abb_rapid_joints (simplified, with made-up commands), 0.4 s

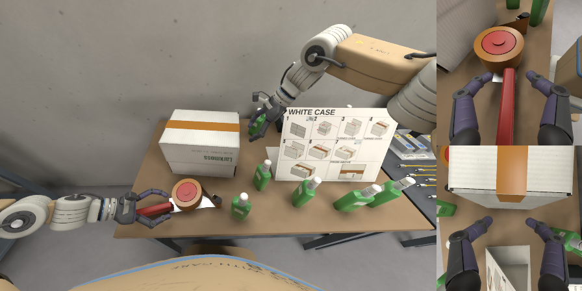R joints 101 12 -97 54 -72 29 139, 508 -89 191, 1 44 -90, 100 -2 0, 60, tips 0 -38 146, 0 38 147. L joints 66 78 -122 129 2 -1 134, 265 204 45, 33 -74 -59, -92 -40 0, 60, tips 0 39 146, 0 -38 146. Torso joints 556. Base. Head 4 48. Camera 97 7 564, 66 5 -75, 7 -100 0
T_ROB_R: MoveAbsJ [100.8,11.7,-97.2,53.9,-71.8,29.2,139.3], v10, fine, tool0;
T_ROB_R: g_MoveTo 59.6;
T_ROB_R: Set_thumb [0.0,-38.3,146.2];
T_ROB_R: Set_index [0.0,37.8,146.7];
T_ROB_L: MoveAbsJ [65.6,77.9,-122.4,128.7,2.0,-1.2,133.8], v10, fine, tool0;
T_ROB_L: g_MoveTo 60.2;
T_ROB_L: Set_thumb [0.0,38.7,146.1];
T_ROB_L: Set_index [0.0,-38.1,146.3];
Set_torso [556.1];
Set_base [0.0,0.0,0.0];
Set_head [4.0,48.1];

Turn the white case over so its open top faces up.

T_ROB_R: g_MoveTo 59.9;
T_ROB_R: Set_thumb [0.0,-38.6,146.2];
T_ROB_R: Set_index [0.0,37.7,146.8];
T_ROB_L: MoveAbsJ [74.6,86.7,-115.5,138.3,-12.0,-1.6,142.5], v200, fine, tool0;
T_ROB_L: g_MoveTo 60.4;
T_ROB_L: Set_thumb [0.0,39.5,145.9];
T_ROB_L: Set_index [0.0,-38.4,146.3];
